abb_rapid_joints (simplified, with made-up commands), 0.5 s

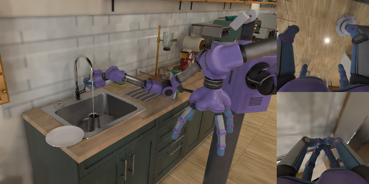R joints 35 17 76 -6 -71 -78, 828 -568 299, 66 -61 -44, 20 71 -68, 8, tips 0 -15 178, 12 -3 177, -4 13 178, -14 1 179. L joints -1 137 118 -70 81 -93, 444 406 459, 0 0 -100, 0 -100 0, 195, tips 0 110 179, 110 0 179, 0 -110 179, -110 0 179. Camera 862 1010 904, -24 -89 -40, -97 24 5
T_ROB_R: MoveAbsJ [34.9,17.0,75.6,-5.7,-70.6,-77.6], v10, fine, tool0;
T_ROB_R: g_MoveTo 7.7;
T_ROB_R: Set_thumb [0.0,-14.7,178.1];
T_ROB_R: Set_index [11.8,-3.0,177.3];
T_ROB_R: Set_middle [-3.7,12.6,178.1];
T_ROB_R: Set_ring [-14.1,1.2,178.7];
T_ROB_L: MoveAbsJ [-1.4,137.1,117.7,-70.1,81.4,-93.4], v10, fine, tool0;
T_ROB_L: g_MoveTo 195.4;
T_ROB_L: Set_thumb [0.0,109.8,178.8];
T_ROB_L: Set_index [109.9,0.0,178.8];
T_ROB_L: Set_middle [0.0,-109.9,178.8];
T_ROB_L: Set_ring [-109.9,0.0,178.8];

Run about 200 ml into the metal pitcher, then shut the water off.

T_ROB_R: MoveAbsJ [32.3,15.7,77.4,-11.3,-67.6,-76.1], v50, fine, tool0;
T_ROB_R: g_MoveTo 0.0;
T_ROB_R: Set_thumb [0.0,6.9,163.6];
T_ROB_R: Set_index [-17.1,4.4,156.8];
T_ROB_R: Set_middle [6.3,-19.4,155.0];
T_ROB_R: Set_ring [20.3,-2.2,153.2];
